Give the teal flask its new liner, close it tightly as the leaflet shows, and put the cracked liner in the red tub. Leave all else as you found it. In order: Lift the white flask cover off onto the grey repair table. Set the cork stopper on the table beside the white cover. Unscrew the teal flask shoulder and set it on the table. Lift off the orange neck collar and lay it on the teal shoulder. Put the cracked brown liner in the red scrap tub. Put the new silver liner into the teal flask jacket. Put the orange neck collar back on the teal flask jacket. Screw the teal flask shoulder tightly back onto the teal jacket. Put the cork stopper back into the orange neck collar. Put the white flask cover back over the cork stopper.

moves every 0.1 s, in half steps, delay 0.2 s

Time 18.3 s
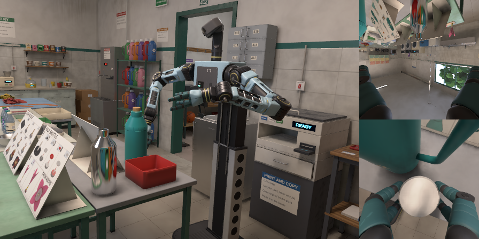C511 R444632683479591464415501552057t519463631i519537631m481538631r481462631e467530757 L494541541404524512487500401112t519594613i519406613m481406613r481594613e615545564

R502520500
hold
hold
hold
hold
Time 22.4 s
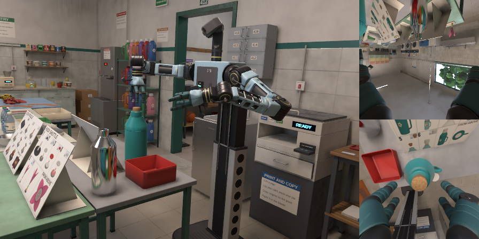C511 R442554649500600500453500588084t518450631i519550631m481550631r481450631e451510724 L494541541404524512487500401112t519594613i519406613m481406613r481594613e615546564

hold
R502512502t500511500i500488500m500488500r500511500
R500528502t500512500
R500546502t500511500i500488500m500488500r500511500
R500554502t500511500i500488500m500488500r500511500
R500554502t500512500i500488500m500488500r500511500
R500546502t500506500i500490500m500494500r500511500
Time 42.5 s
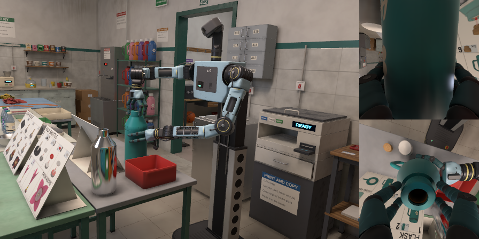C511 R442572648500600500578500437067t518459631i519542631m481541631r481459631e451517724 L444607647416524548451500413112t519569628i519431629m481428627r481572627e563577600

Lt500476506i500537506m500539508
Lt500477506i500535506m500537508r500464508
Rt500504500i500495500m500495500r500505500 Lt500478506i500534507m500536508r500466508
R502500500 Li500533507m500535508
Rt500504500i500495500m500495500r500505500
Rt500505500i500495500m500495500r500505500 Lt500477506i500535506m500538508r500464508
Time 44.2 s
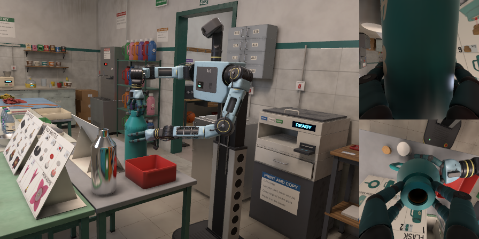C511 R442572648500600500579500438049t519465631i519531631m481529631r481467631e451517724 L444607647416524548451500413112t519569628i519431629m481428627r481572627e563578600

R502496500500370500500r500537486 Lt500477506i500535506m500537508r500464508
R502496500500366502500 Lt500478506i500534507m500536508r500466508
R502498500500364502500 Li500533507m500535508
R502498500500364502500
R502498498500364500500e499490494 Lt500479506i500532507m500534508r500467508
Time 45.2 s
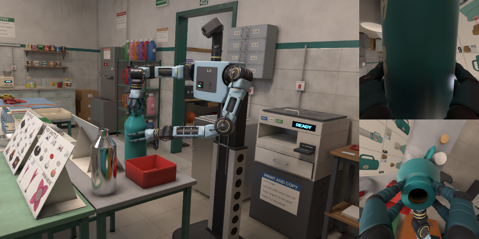C511 R442572649500600500543499590048t519467630i519531631m481529631r481468631e451516724 L444607647416524548451501413112t519569628i519431629m481429627r481572627e563577600

R502498496498364500500 Li500533506m500536508r500466508
R502498496498364500500
R502498496498364500500 Lt500478506i500532507m500534508r500467508
R504498496498364500500
R504498496498364500500
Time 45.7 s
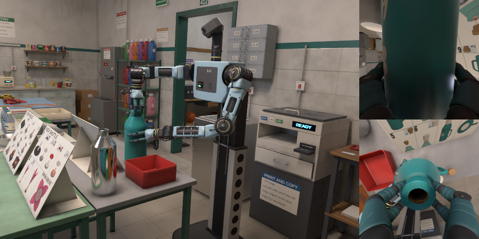C511 R441572649500600501451500587048t519467630i519531631m481529631r481468631e451516724 L444607647415524548451501413112t519569628i519431629m481429627r481572627e563577600

R504498496498364500500e500496500
R504498496498364500500 Lt500475506i500536506m500539508r500463508
R504498496498364500500 Li500537506r500462508
R504498496500364498500 Lm500540508
R506498497500366498500 Lt500476506i500536506m500538508r500463508
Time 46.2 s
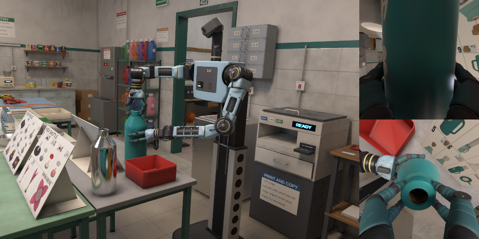C511 R441572649500600500400499510048t519467630i519531631m481529631r481468631e451515724 L444607647415524548451501413112t519569628i519431629m481429627r481572627e563577600

R506498497500376498500 Li500534506m500537508r500465508
R506498497500392498500 Lt500477506i500533506m500536508r500466508
R506498499500426498500
Rt499523494i501462484m501464484r501537486 Lt500478506i500532506m500535508r500467508
hold
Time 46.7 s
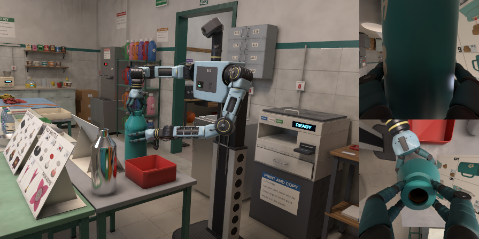C511 R441572649500600500428500430048t519466630i519531631m481528631r481468631e451515724 L444607647416524548451500413112t519569628i519431629m481428627r481572627e563577600

R506500499500496500500
hold
hold
Ri501462484m501464484r501537486
Rt499512498i501480495m501481495r501520496 Li500531506m500534508r500468508
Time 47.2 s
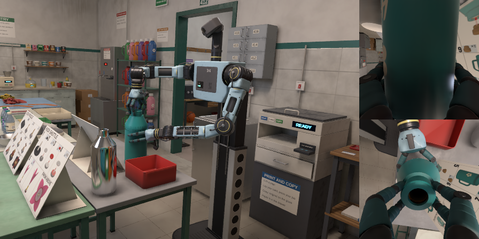C511 R441572649499600500437500422048t519466630i519531631m481528631r481468631e451515724 L444607647416524548451500413112t519569628i519431629m481428627r481572627e563577600

Rt500500501i500501500m500501500r500500501
Rt500498500i500502500m500502500r500498500
Rt500496500i500504500m500504500r500496500
Rt500492500i500509500m500511500r500493500
Rm500512500r500493499
Rt499497500i500506500
Rm500503500r500498500
hold
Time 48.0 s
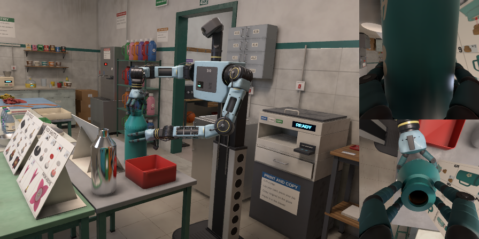C511 R441572648500600500437500423064t519458631i519539631m481539631r481461631e451515724 L444607647416524548451500413112t519569628i519431629m481428627r481572627e563577600

Rt500501500
R502498500500506500500m500499500
R502498500500530500500e498494496
R502498500500562500500
R504498500500596500500
R504498498500618500500
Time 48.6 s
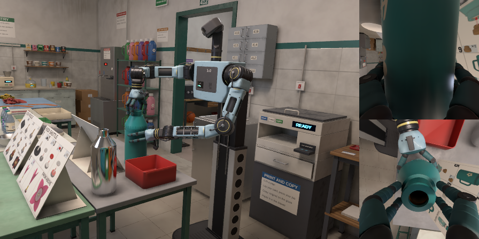C511 R441572648500600500433500425066t519459631i519541631m481542631r481458631e451515724 L444607647416524548451500413112t519569628i519431629m481428627r481572627e563577600

R504498498500630500500
R502498498500634500500
R502498500500636500500
R502500500500636500500e500498500
R504500500500636502500
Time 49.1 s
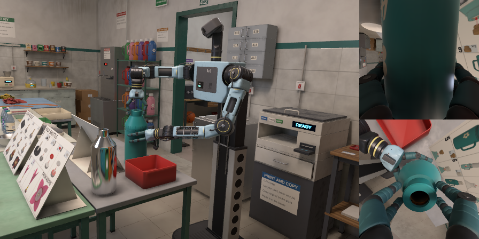C511 R442572648500600500400500494066t519459631i519541631m481542631r481458631e451515724 L444607647416524548451500413112t519569628i519431629m481428627r481572627e563578600

R504500500500636502500
R504498500500636502500
R502498500500636500500
R502498500500636500500
R502500500500636500500
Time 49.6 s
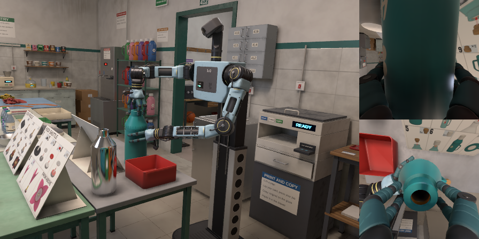C511 R442572648500600500438500578066t519459631i519541631m481542631r481458631e451515724 L444607647416524548451500413112t519569628i519431629m481428627r481572627e563577600

R502500500500636500500e500500500
R502498500500636500500
R502498500500636500500
R504498498500636500500
R504498498502636500500
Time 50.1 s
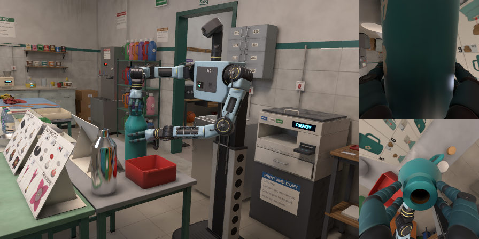C511 R441572648500600500528500596066t519459631i519541631m481542631r481459631e451516725 L444607647416524548451500413112t519569628i519431629m481428627r481572627e563577600

R504498498502636500500
R502498500500636500500e499496494
R502500500500636500500
R502500500500636500500
R502498500500634500500
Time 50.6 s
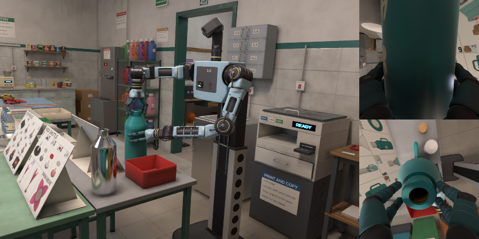C511 R442572648500600500595500532066t519459631i519541631m481542631r481459631e451516724 L444607647416524548451500413112t519569628i519431629m481428627r481572627e563577600

R504498500500624500500
R504498500500608500500
R504500500500572500500
R502500500500538500500
R502500498500514500500
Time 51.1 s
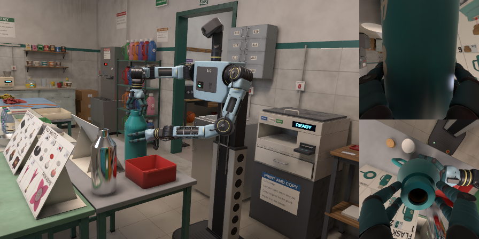C511 R442571648500600500584500446066t519459631i519541631m481542631r481459631e451516724 L444607647416524548451500413112t519569628i519431629m481428627r481572627e563577600

hold
hold
hold
Rt500505500i500495500m500495500r500505500
R504500500
Rt500505500i500495500m500495500
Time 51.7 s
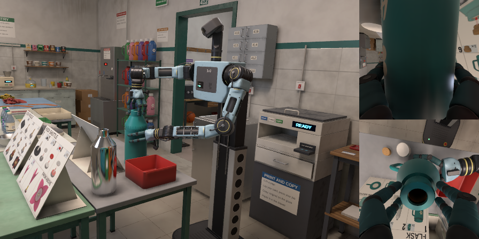C511 R441572648500600500573500432066t519459631i519541631m481542631r481458631e451517724 L444607647416524548451500413112t519569628i519431629m481428627r481572627e563577600

R502498500t500505500i500495500m500495500r500505500
Rt500500501i500495500m500495500r500505500
Rt500499500i500495500m500495500r500505500
Ri500495500m500495500r500501500
Ri500499500m500495500
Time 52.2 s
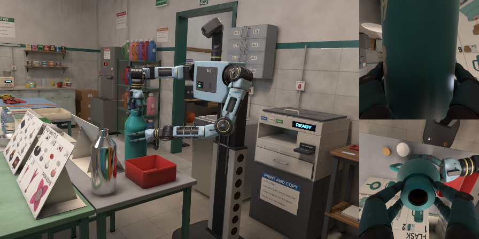C511 R441572648500600500574500432054t519464631i519534631m481535631r481465631e451517724 L444607647416524548451500413112t519569628i519431629m481428627r481572627e563577600

Rm500495500
R504498500500496500500t500501500i500499500m500499500
R504498500500470500500t500511499i500484497m500485497r500516497
R504498500500438500500t500520496i500470491m500472490r500531491
R502498500500404500500t500526493i500462485m500462484r500540485
R502498500500382500500
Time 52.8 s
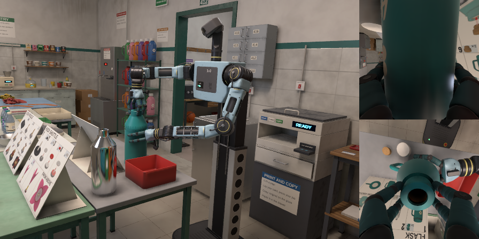C511 R442572648500600500576500435051t519464631i519531631m481530631r481465631e451517724 L444607647416524548451500413112t519569628i519431629m481428627r481572627e563577600

R502496500500370500500r500538486e498490496
R502496498500366502500
R502496498500364502500t499523494i500463484
R502496498500364502500
R502496498500364500500
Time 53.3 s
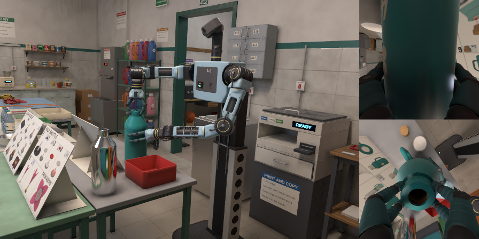C511 R442572649501600500600499508048t519466630i519530631m481529631r481467631e451516724 L444607647416524548451500413112t519569628i519431629m481429627r481572627e563578600

R502496498500364500500
R502496498498364500500
R502496498498364502500
R502496496498364502500
R502496496498364502500
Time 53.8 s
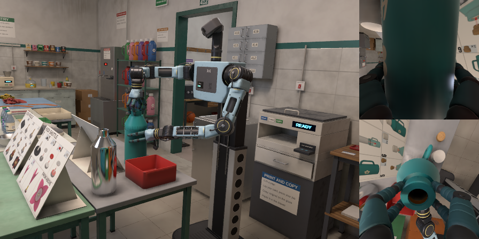C511 R442571649501600501551499586048t519466630i519530631m481529631r481467631e451516724 L444607647416524548451501413112t519569628i519431629m481429627r481572627e563578600

R502496496498364500500e500496500
R502496496498364500500
R504496496498364500500
R504496496498364500500
R504496496498364500500
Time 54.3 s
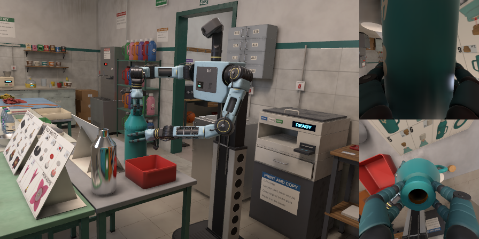C511 R441571649500600501459499591048t519466630i519530631m481529631r481467631e451516724 L444607647415524548451501413112t519569628i519431629m481429627r481572627e563578600

R504496496498364500500
R504496496498364498500e500496500
R504496496498364498500
R504496496500364498500
R506496497500364500500 Li501530506m501533508r501469508
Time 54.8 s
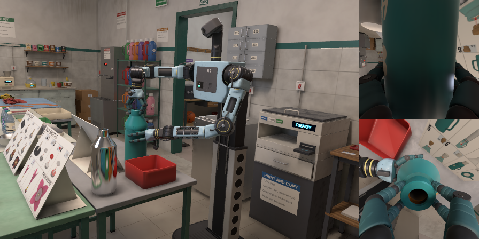C511 R441571649500600500402499519048t519466630i519530631m481529631r481467631e451515724 L444607647416524548451500413112t519569628i519431629m481428627r481572627e563577600

R506496497500374500500
R506496499500392498500
R506490499500426498500
R504486498
R504486498
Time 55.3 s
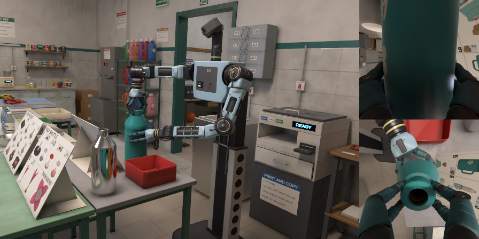C511 R441571648499600500424500435048t519466630i519530631m481529631r481467631e451515724 L444607647416524548451500413112t519569628i519431629m481428627r481572627e563577600

hold
hold
hold
hold
R504472500 Lt500489504i500515505m500516506r500485506
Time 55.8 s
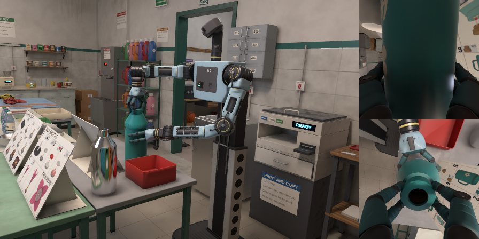C511 R441569648500600500437500423048t519466630i519530631m481529631r481467631e451515724 L444607647416524548451500413112t519569628i519431629m481428627r481572627e563577600

R504444500 L504498500t499500500i500501500m500499500r500499500
R504406500e500460496 Lt500502500i500498500m500498499r500502499
R502380500 Lt500504499i500496499m500497497r500504497
R502366500500504500500 Lt500512493i500488493m500490493r500511493
R502368500500506500500 Lt500520486i500482488m500479485r500522485
R497392506500512500500 L504496498t500514491i500486491m500483490r500518489
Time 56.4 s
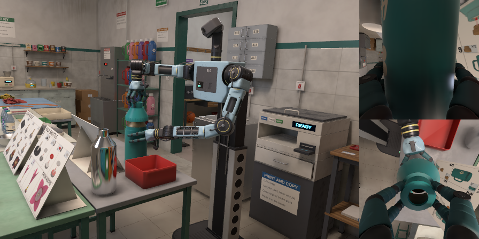C511 R441557648500600500437500423048t519466630i519530631m481529631r481467631e451510724 L444607647416524548451500413112t518572627i519428628m481425626r481575625e563577600

R486420517502518500500 L506496497t500505496i500493495m500493496r500507495
R458448542502528500500 L521492488t500499500m500503502r500496503
R431466565502536500500 L540486478t500498501r500493505
R409480585500542500500 L568478463r500495503
R400488596500544500500 L592472449
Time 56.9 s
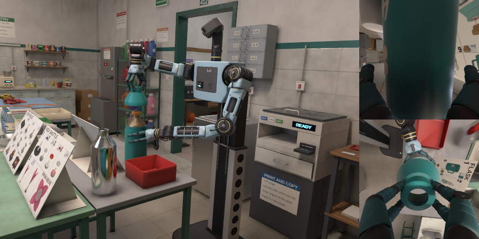C511 R439537651500600500430500429048t519466630i519530631m481528631r481467631e452502723 L445607647416524548451500413112t518586619i519413618m481410616r481591615e564578600

R397500602500546502500 L599462436e603496452
R399512602502546502500 L594454425500498500500e600488450
R405534601502548502500 L577442411500494502500e588480449
R415556600502550502500 L562434400500490502500e576472443
R434582594502550502500 L549428390502488502500e564466442
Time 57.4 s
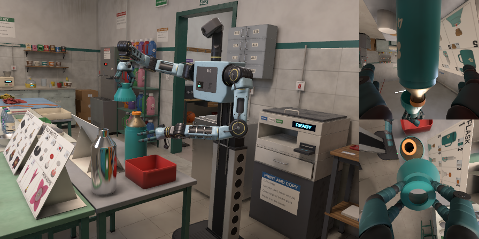C511 R419535669501600499412500453048t519466630i519530631m481528631r481467631e454503733 L461601636415525547451500413112t518586619i519413618m481413619r481586619e582578593

R453604586502550502500 L542424388502488502500e556462441
R472622574502548502500 L540422385502488502500e552456443
R485632565500546502500 L538422385500486502500
R494636560500544502500 L538422383500486502500
R498638556500542502500 L536422383500486502500
